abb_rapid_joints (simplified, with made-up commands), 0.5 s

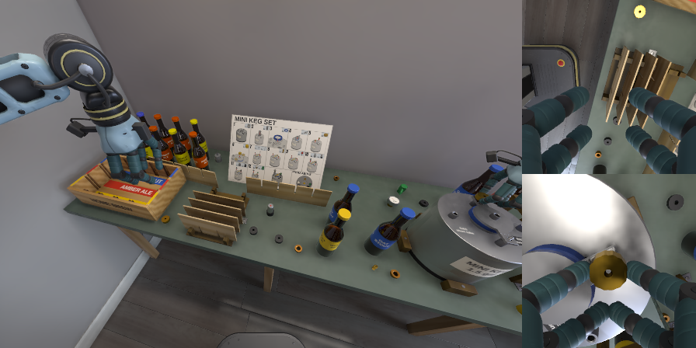R joints 106 69 -113 42 -80 89 -168, 448 -651 953, 0 0 -100, 77 -64 0, 24, tips 19 -20 131, 19 20 131, -19 6 127, -19 -6 127. L joints 122 60 -104 107 -71 99 46, 438 262 1072, 0 0 -100, 100 0 0, 30, tips 18 23 131, 19 -23 131, -19 -23 131, -19 23 131. Torso joints 667. Base. Head 0 45. Camera 135 -1 1370, 70 0 -71, 0 -100 0
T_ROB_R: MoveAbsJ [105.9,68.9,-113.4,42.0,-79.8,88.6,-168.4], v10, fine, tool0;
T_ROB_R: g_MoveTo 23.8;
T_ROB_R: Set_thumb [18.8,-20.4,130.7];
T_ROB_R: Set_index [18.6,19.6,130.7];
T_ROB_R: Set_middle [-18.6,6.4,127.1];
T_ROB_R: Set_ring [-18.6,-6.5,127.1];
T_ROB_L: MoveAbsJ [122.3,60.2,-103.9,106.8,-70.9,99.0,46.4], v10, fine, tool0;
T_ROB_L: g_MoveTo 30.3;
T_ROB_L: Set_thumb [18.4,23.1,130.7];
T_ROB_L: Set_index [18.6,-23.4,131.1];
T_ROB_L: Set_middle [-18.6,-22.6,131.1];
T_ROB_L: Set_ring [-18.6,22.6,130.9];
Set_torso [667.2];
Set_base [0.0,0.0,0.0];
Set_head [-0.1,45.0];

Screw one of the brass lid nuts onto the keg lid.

T_ROB_R: MoveAbsJ [107.8,73.1,-112.6,50.3,-82.3,88.9,-123.2], v80, fine, tool0;
T_ROB_R: g_MoveTo 9.0;
T_ROB_R: Set_thumb [18.8,-8.7,126.8];
T_ROB_R: Set_index [18.6,2.9,124.9];
T_ROB_R: Set_middle [-18.6,2.0,125.1];
T_ROB_R: Set_ring [-18.6,-2.1,125.1];
T_ROB_L: MoveAbsJ [122.3,60.2,-103.9,106.7,-70.9,99.0,46.4], v10, fine, tool0;
T_ROB_L: g_MoveTo 31.0;
T_ROB_L: Set_thumb [18.4,23.3,130.8];
T_ROB_L: Set_index [18.6,-23.5,131.1];
T_ROB_L: Set_middle [-18.6,-22.9,131.2];
T_ROB_L: Set_ring [-18.6,23.5,131.2];
Set_base [0.1,0.1,0.0];
